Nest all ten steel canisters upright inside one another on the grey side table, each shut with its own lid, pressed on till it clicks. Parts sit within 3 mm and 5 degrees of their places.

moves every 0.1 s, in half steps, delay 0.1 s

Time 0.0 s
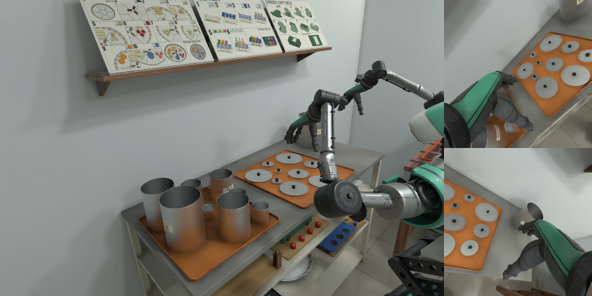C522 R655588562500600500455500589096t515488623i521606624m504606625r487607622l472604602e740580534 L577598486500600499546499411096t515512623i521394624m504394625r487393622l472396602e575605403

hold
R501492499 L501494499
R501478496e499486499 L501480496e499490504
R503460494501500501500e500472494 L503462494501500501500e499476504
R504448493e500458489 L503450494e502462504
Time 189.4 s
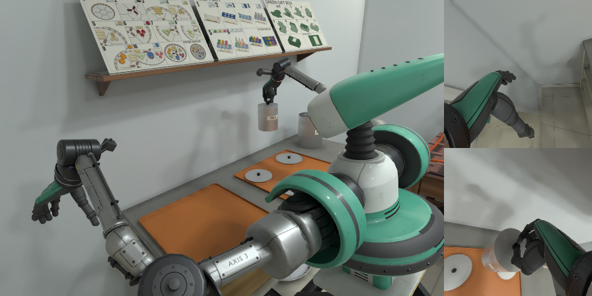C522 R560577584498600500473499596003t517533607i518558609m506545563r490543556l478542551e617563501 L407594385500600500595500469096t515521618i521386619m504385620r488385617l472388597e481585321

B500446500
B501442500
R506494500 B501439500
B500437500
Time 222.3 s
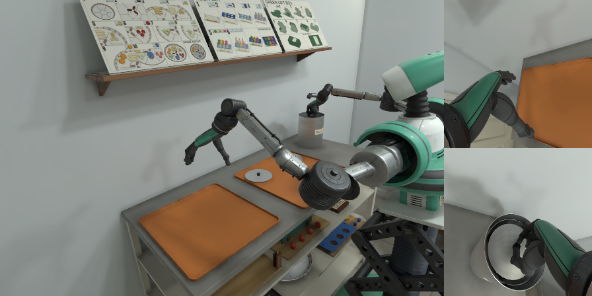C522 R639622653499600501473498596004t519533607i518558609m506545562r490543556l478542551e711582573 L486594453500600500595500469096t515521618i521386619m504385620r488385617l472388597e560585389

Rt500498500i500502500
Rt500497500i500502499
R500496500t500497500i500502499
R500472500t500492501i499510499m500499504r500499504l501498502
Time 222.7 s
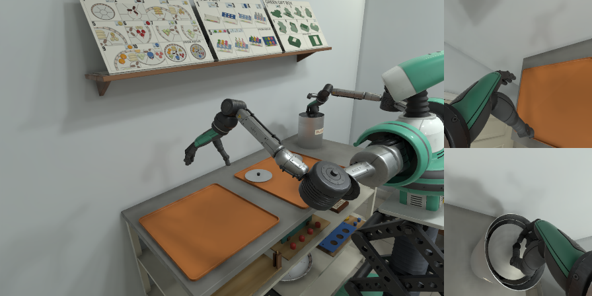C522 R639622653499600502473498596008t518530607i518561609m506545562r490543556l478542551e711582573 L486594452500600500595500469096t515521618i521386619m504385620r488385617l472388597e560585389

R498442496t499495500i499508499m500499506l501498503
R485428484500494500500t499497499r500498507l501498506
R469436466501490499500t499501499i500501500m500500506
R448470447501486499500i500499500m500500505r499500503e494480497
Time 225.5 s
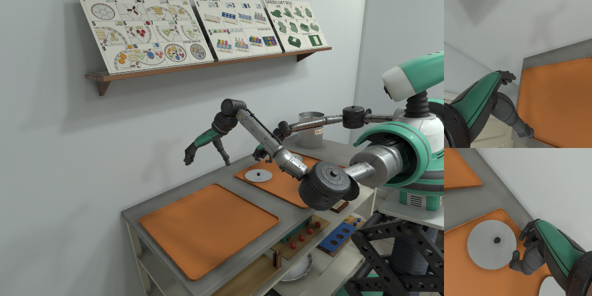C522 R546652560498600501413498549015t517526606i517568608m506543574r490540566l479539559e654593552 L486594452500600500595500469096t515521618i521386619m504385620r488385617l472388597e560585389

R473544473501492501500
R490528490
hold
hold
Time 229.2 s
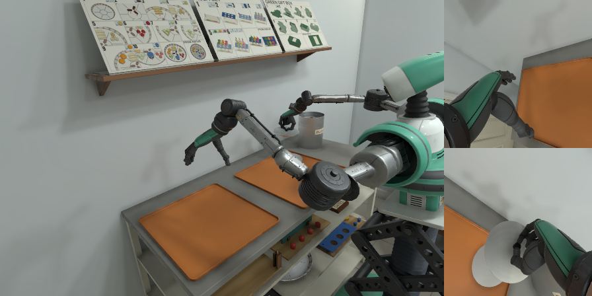C522 R589620603498600502437497578004t518533606i518559608m507545562r490542556l478542551e690579571 L486594452500600500595500469096t515521618i521386619m504385620r488385617l472388597e560585389

R571464571500516500500
R572464569501516499500
R572464569500516500500
R571462571500516500500
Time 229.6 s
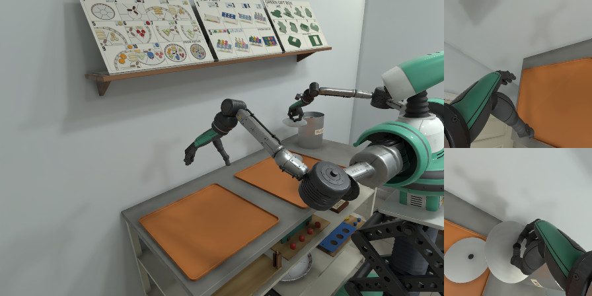C522 R605612619499600502447497585004t518533606i518559608m507545562r490542556l478542551e699577572 L486594452500600500595500469096t515521618i521386619m504385620r488385617l472388597e560585389

R572464572501516499500
R572464572501514499500
R574466571500516500500
R574474571500516500500
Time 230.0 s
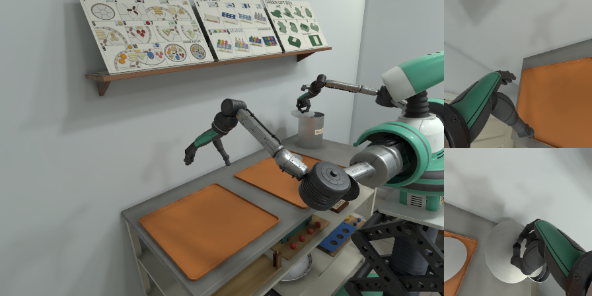C522 R620605634499600503457497590004t518533606i518559608m507545562r490542556l478542551e705575572 L486594452500600500595500469096t515521618i521386619m504385620r488385617l472388597e560585389

R569492569500516500500
R565516565500516500500
R544540544500512500500
R521550519503508500500
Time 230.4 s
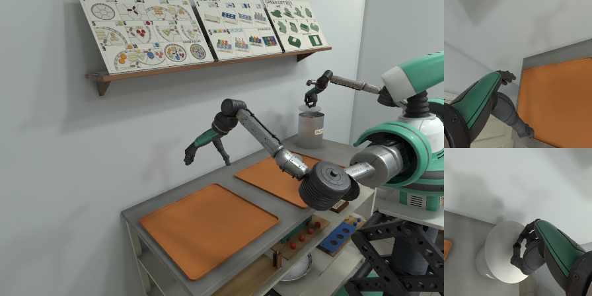C522 R636603649499600502469498595004t518533606i518559608m507545562r490542556l478542551e707575572 L486594452500600500595500469096t515521618i521386619m504385620r488385617l472388597e560585389

R504534504
hold
hold
hold
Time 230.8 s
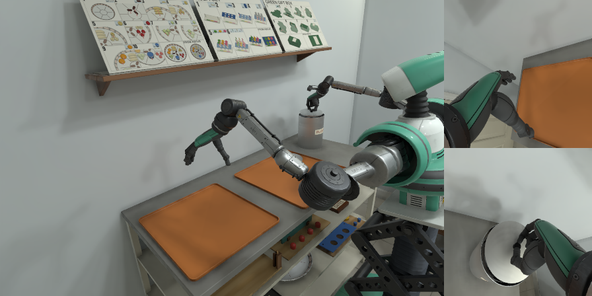C522 R638610652499600503472497596004t518533606i518559608m507545562r490542556l478542551e709578572 L486594453500600500595500469096t515521618i521386619m504385620r488385617l472388597e560585389

R500504500493500499500t500510495i502490494m500500501r500501500
R501512501489500498500t500515491i503485490
R500520500493500499500t501518489i504482488
R499526499
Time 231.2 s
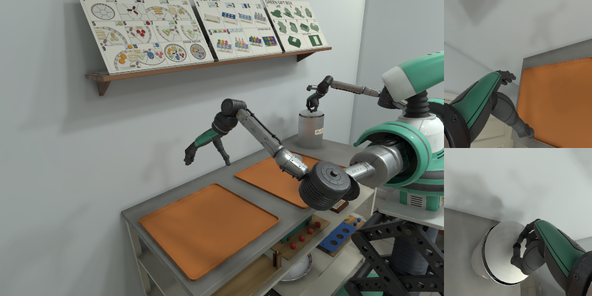C522 R639612652500600499472501596004t518533606i518559608m506545563r490543556l478542551e707578572 L486594452500600500595500469096t515521618i521386619m504385620r488385617l472388597e560585389

R500530500
R500528500m500500499r500500499
R501524499t502517490
R501530499
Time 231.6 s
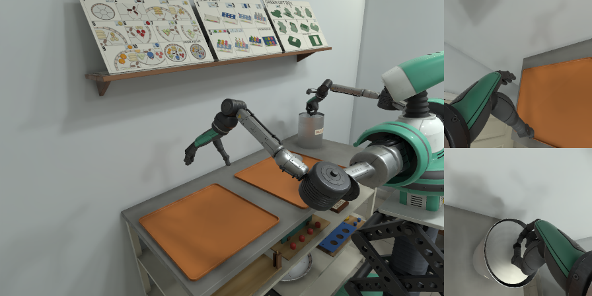C522 R638617652500600498472502596003t517534605i518559608m506545563r490543556l478542551e708580573 L486594452500600500595500469096t515521618i521386619m504385620r488385617l472388597e560585389

R501536501
R501542501
hold
R501540501t503515494i504480489
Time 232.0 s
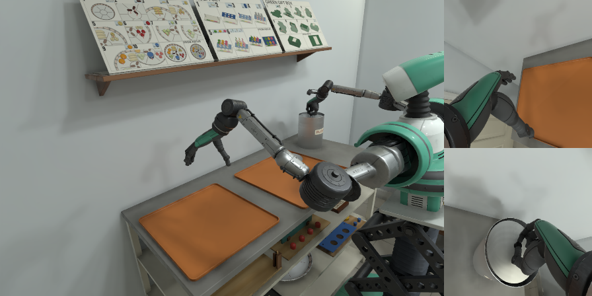C522 R638617652499600499472500596003t517535603i518561608m507545562r490543556l478542551e708580573 L486594452500600500595500469096t515521618i521386619m504385620r488385617l472388597e560585389

hold
hold
R500524503
R500506503
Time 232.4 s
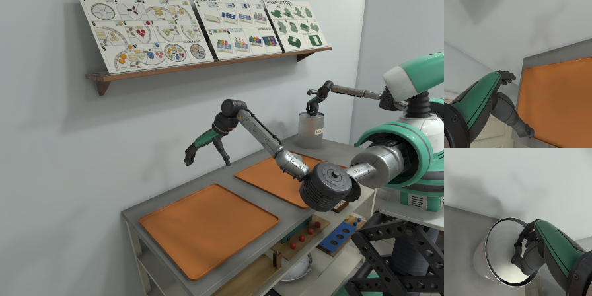C522 R638618652498600500472500596003t517535603i518561607m507545562r490543556l478542551e709581573 L486594452500600500595500469096t515521618i521386619m504385620r488385617l472388597e560585389

R500486503
R500464500
R500438497504500501500t502517491
R500432494507500501500
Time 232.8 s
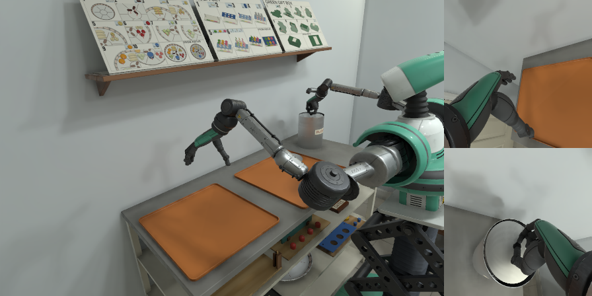C522 R638614652500600498472502596003t518534606i518559608m507545562r490543556l478542551e707579573 L486594453500600500595500469096t515521618i521386619m504385620r488385617l472388597e560585389

R501472496507500501500
R500518500506500500500
R500526503e507502501
hold
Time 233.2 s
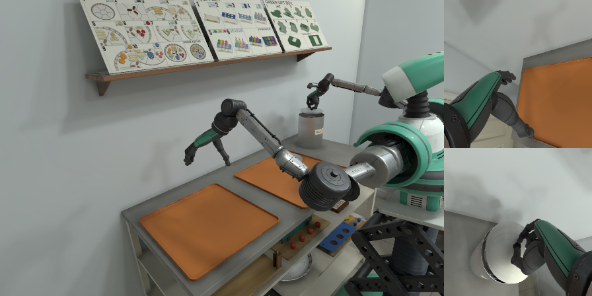C522 R638608651500600503472497596003t518534606i518559608m507545562r490543556l478542551e709577572 L486594452500600500595500469096t515521618i521386619m504385620r488385617l472388597e560585389

hold
hold
hold
hold
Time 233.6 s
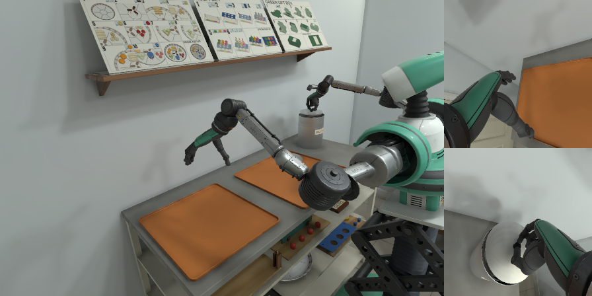C522 R638609652500600503472497596003t518534606i518559609m507545562r490543556l478542551e709577572 L486594452500600500595500469096t515521618i521386619m504385620r488385617l472388597e560585389

hold
R501500501
R503500500
hold
Rt502518489i504482489
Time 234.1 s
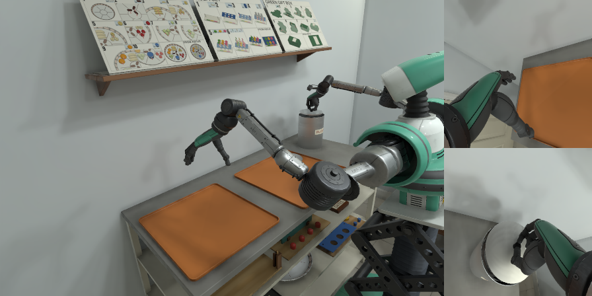C522 R638610652500600503472497596003t518534606i518559609m507545562r490543556l478542551e709577572 L486594452500600500595500469096t515521618i521386619m504385620r488385617l472388597e560585389

hold
R500504500
R501510501
R501520501
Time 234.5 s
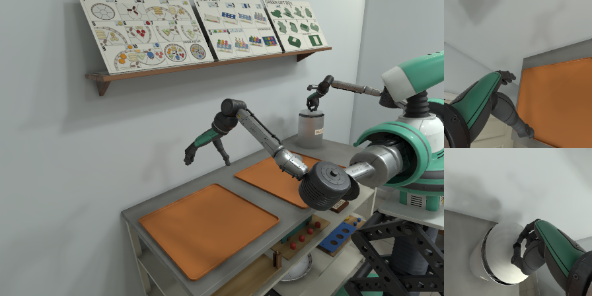C522 R638610652500600503472497596003t518534606i518559609m507545562r490543556l478542551e709577572 L486594452500600500595500469096t515521618i521386619m504385620r488385617l472388597e560585389

R500528500
R500530500
R500528500
R500524500
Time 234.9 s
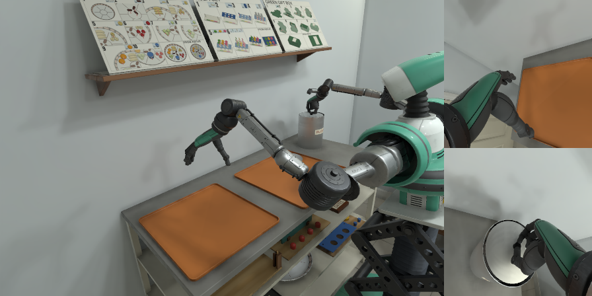C522 R639616652500600503472497596003t518534606i518559609m507545562r490543556l478542551e710579572 L486594452500600500595500469096t515521618i521386619m504385620r488385617l472388597e560585389

R501520499
R501520499
R501526499
R500530500
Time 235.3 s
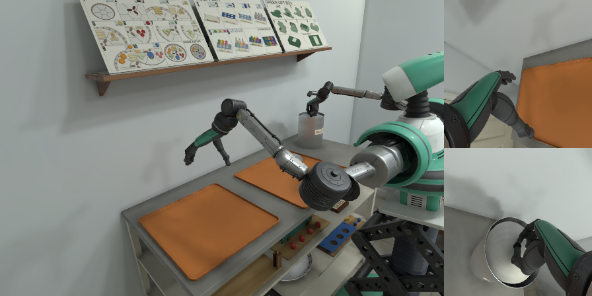C522 R638618652499600504472496596003t518534605i518560609m507545562r490543556l478542551e711580573 L486594452500600500595500469096t515521618i521386619m504385620r488385617l472388597e560585389

hold
R501526501t502516492i504480488
hold
hold
R500512503
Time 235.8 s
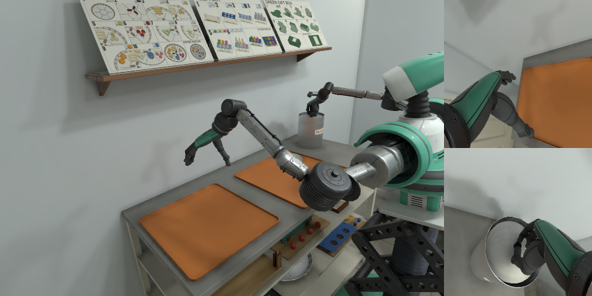C522 R639619652499600504472496596003t518535604i518560608m507545562r490543556l478542551e711581573 L486594452500600500595500469096t515521618i521386619m504385620r488385617l472388597e560585389

R500500503
R499494501
R499492501
hold
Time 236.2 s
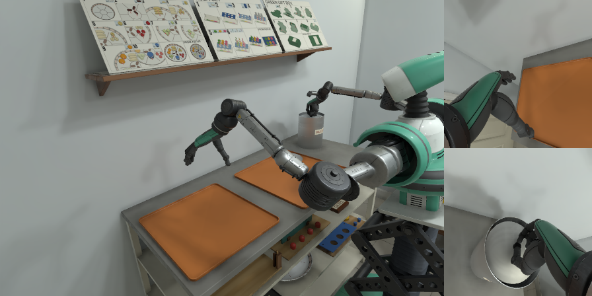C522 R639619652500600503472497596003t518534606i519559609m507545562r490543556l478542551e711580573 L486594453500600500595500469096t515521618i521386619m504385620r488385617l472388597e560585389

R500494500
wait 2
R501498499t501510495i501490495
R501502499t500500499i500499500
Rt500499500i500501500
Rt500498500i500502500
R500502500t500497500i500502499
R500496500t500497500i500502499
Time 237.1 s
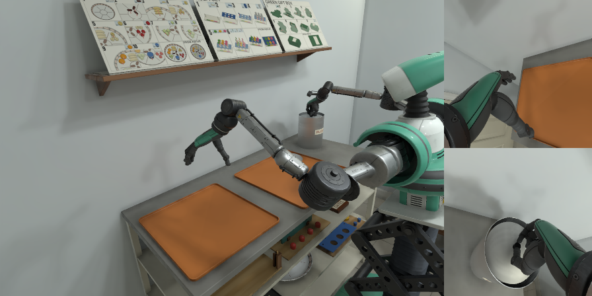C522 R638618652499600503472497596005t518532606i518560609m507545562r490543556l478542551e711580573 L486594452500600500595500469096t515521618i521386619m504385620r488385617l472388597e560585389

R500472500t499492500i499509499m500499504r500499504l501498502
R497446494t499495500i499507499m500498507l500499503
R475448471500496500500t500497500m500499508r500498507l501498505
R451468447500494500500m500499507l500500504
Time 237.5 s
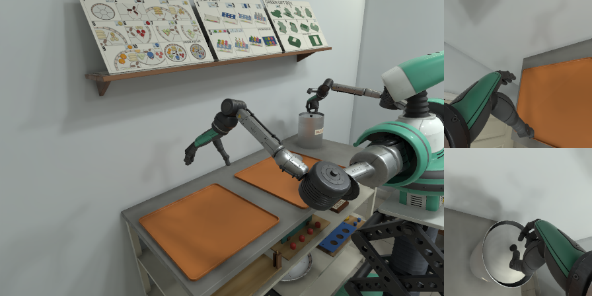C522 R638613652500600503472497596015t517525606i517567608m507544566r490542559l478541553e710578572 L486594453500600500595500469096t515521618i521386619m504385620r488385617l472388597e560585389

R439498433500492500500m500500505r500501503l500499502
R435522429500492500500r500500502l500500502
R435536429499492499500r500500502
R435540429497492500500
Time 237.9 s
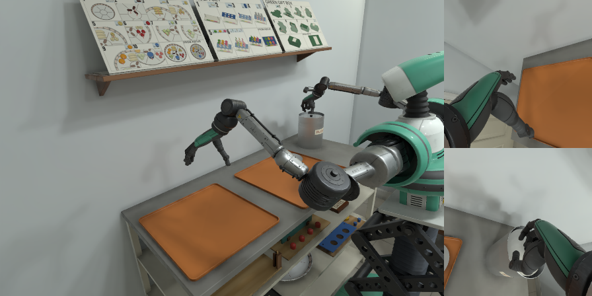C522 R626611639499600503467497594015t517525606i517568608m507543573r490542563l478540557e708577572 L486594452500600500595500469096t515521618i521386619m504385620r488385617l472388597e560585389

R435540429499492501500m500500501l500500501
R435540429500492500500r500499501l500500501
R435542429500492500500
R436542430500492500500e467504497
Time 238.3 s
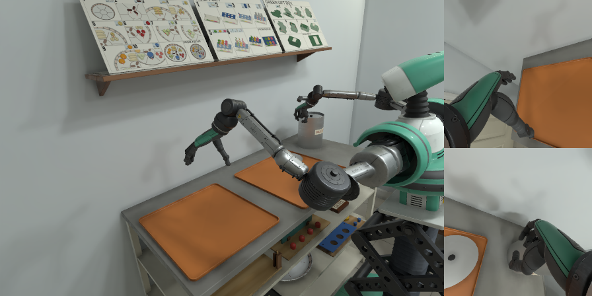C522 R612620623499600503462497592015t517525606i517568608m506543574r490541565l478540558e703579573 L486594452500600500595500469096t515521618i521386619m504385620r488385617l472388597e560585389

R439548433500492500500
R444558437500492500500l501499501
R451574447499492501500
R460582458499492501500
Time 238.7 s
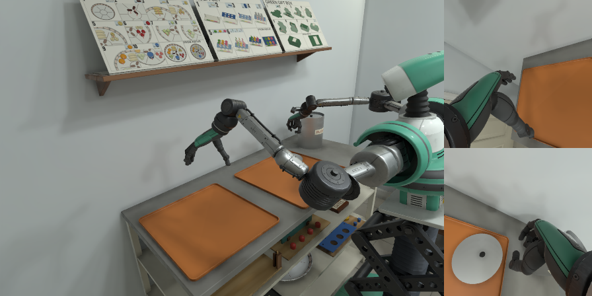C522 R598631608499600503456497590015t517525606i517568608m506543574r490540566l478540559e695582572 L486594452500600500595500469096t515521618i521386619m504385620r488385617l472388597e560585389

R472592471500492500500
R484596482500492500500
R493584490500494500500
R497562497501496501500
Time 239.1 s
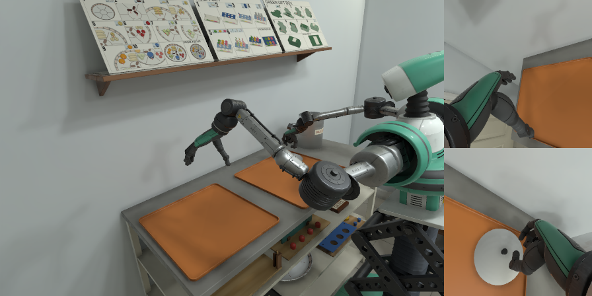C522 R592651601499600502451498587015t517526606i517568608m506543574r490540566l479539560e689590571 L486594452500600500595500469096t515521618i521386619m504385620r488385617l472388597e560585389

R499534499
hold
hold
hold
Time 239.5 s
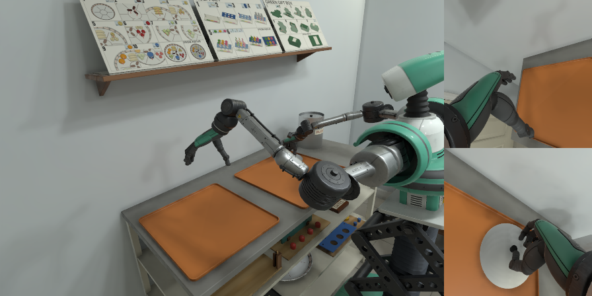C522 R591659601499600503449497586015t517526606i517568608m506543574r490540566l479539560e688594571 L486594452500600500595500469096t515521618i521386619m504385620r488385617l472388597e560585389

hold
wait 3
R503514500t500505500i500495500
R504530498
R504528498
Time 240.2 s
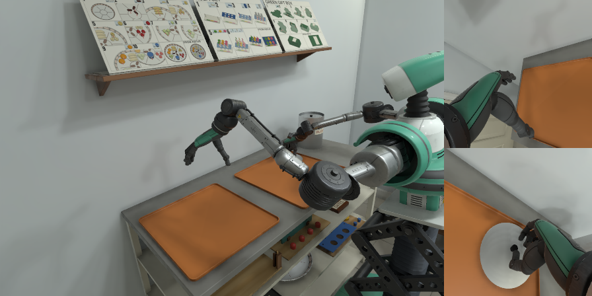C522 R592661601499600503449497586012t517528606i517566608m507543574r490540566l479539560e688594571 L486594452500600500595500469096t515521618i521386619m504385620r488385617l472388597e560585389

R501516501t500502500i501495500
R500506500i501495500
Rt500502500i500495500
Rt500497500i500495500
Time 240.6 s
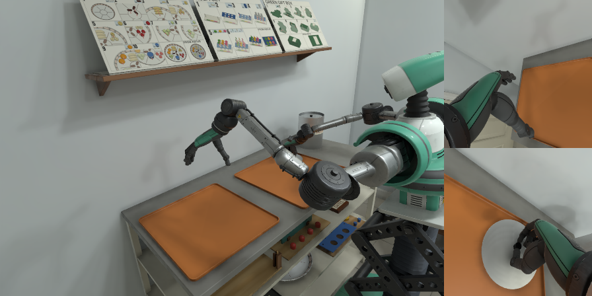C522 R592665601499600503449497586006t517531606i518561608m507543574r490540566l479539560e688596570 L486594452500600500595500469096t515521618i521386619m504385620r488385617l472388597e560585389

Rt500501499i500498499m500500499
Rt501504498i501496497m500500497r500500497l500500498
Rt501509497i501495496l501500497
Rt501507497m500500497r500500497
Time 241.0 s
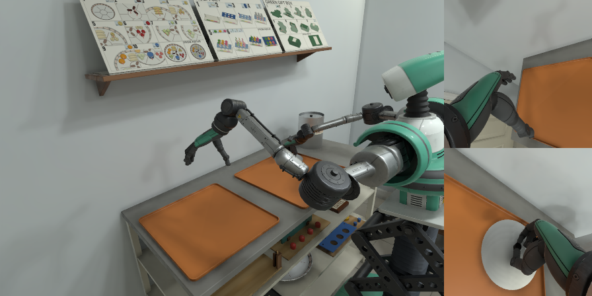C522 R592665601499600503449497586005t518531606i518559607m507544573r490540565l479539559e688596570 L486594452500600500595500469096t515521618i521386619m504385620r488385617l472388597e560585389

Rt500507497i501493497m500500497r500500497l501501497
R501494501m500500497r500500497
R501470501i501492497m500500497r500500497l500500498
R500438500500502500500m500500497r500500497l500500498
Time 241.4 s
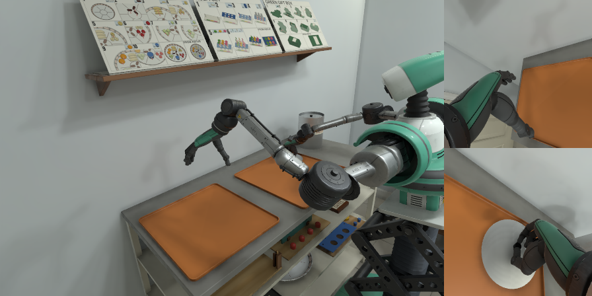C522 R592664601499600503449497586003t517533606i518559608m507544569r490540561l479540555e688596570 L486594452500600500595500469096t515521618i521386619m504385620r488385617l472388597e560585389

R500410500500504500500
R500396497499506499500m500500497r500501497l500501498
R501392499499506499500
R500392500500506500500m500500497l500501498
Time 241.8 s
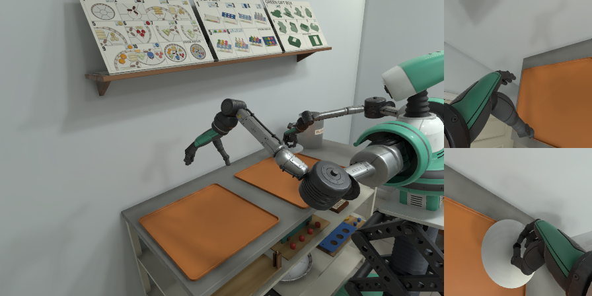C522 R592644601499600503452497588003t517533606i518559608m507544566r491540558l479540553e689589571 L486594452500600500595500469096t515521618i521386619m504385620r488385617l472388597e560585389

R504392504500506500500
R510394510500508500500m500501498r499501499l500501499
R524402525500508500500
R537414540499506499500
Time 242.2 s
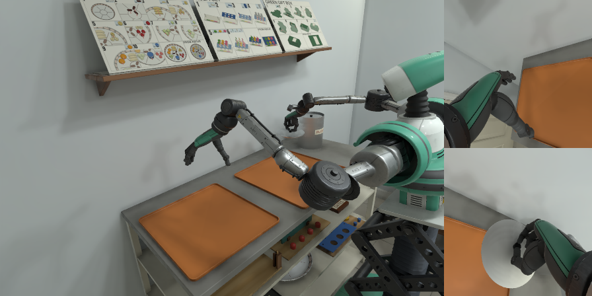C522 R593621602499600503457497590003t517533606i518559608m507544563r490541557l478541551e690579571 L486594452500600500595500469096t515521618i521386619m504385620r488385617l472388597e560585389

R552434556499506499500r500502499
R562454568500506500500
R568472577500508500500
R570484578500508500500
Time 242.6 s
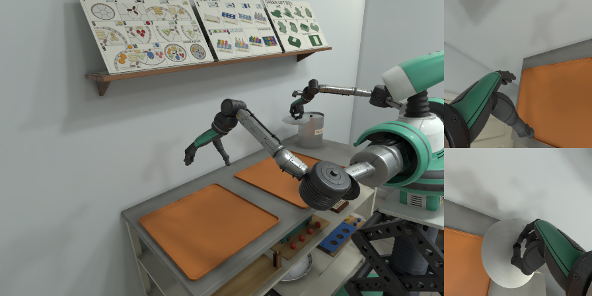C522 R605608615499600502461497592004t517533606i518559608m507545563r490543556l478542551e696574571 L486594452500600500595500469096t515521618i521386619m504385620r488385617l472388597e560585389

R571490579500506500500
R571492579500506500500
R571492579501508499500
R570492578503508500500
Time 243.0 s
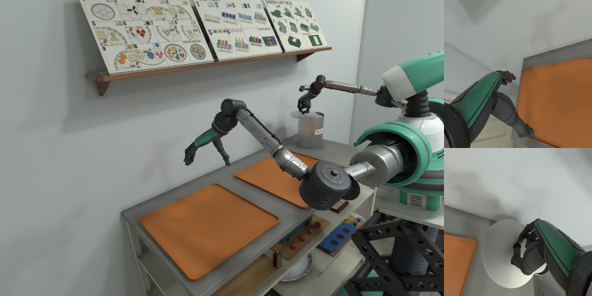C522 R621606633499600502466498594004t517533606i518559608m507545563r490543556l478542551e704575572 L486594452500600500595500469096t515521618i521386619m504385620r488385617l472388597e560585389

R570496578501506501500
R568504574500506500500
R553518557500506500500
R533528536
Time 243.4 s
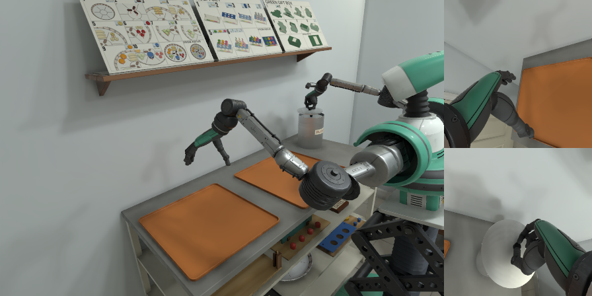C522 R635607649500600502471498596004t517533606i518559608m507545563r490543556l478542551e707576572 L486594452500600500595500469096t515521618i521386619m504385620r488385617l472388597e560585389

R513520515503502500500
hold
hold
hold
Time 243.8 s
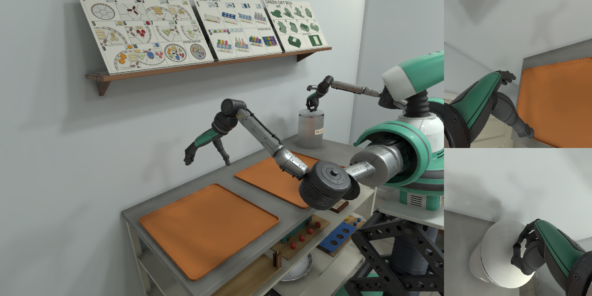C522 R638610653499600503472497596004t517533606i518559608m507545563r490543556l478542551e709578572 L486594452500600500595500469096t515521618i521386619m504385620r488385617l472388597e560585389

R501506501497500500500t500508496i502490494
R503512503494500500500t501514492i503485490m500500501r500500501
R500518500t502516491i504483489
R500522497t502518490i504481488
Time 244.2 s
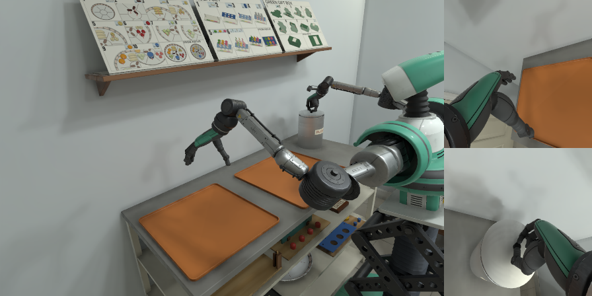C522 R638612653499600501472499596003t517533606i519559608m507545563r490543556l478542551e708578572 L486594453500600500595500469096t515521618i521386619m504385620r488385617l472388597e560585389

R501522499r500500499
R500520497m500500499
R500526500
R500532500
